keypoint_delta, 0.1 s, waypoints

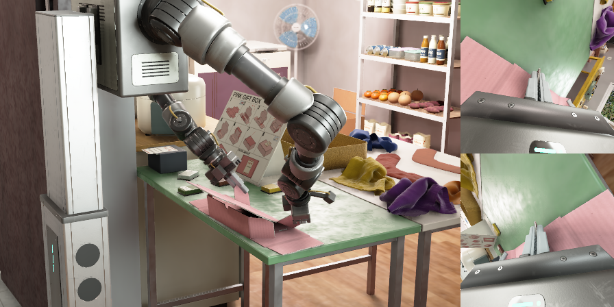R 200 660 1873, 16 73 66, 3 67 -74, 2. L 40 660 2137, 67 73 -15, 64 -67 -37, 2. Base. Camera 707, 0 24 97, 100 0 0

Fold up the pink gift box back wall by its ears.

R494500511505501498504495505 L503500500499501501505495498 B500500500
